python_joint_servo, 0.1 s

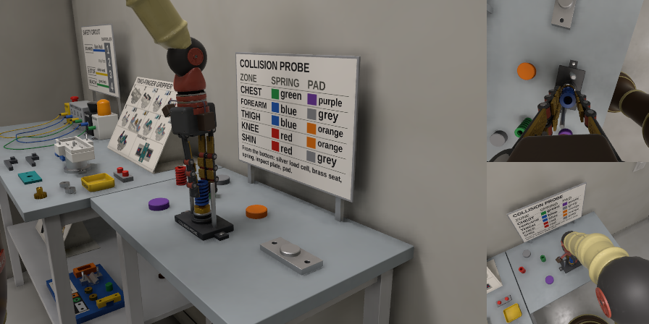R joints -13 23 34 90 -7 31 72, 591 117 98, 4 -5 -100, -80 -60 0, 30. Torso joints 327. Camera 467 -797 422, 23 93 -28, 97 -24 -3
arm.servo_j([-0.233, 0.401, 0.593, 1.568, -0.118, 0.546, 1.265])
arm.gripper.move(0.030)
torso.move(0.327)

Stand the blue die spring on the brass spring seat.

arm.servo_j([-0.233, 0.411, 0.597, 1.564, -0.120, 0.536, 1.267])
arm.gripper.move(0.000)
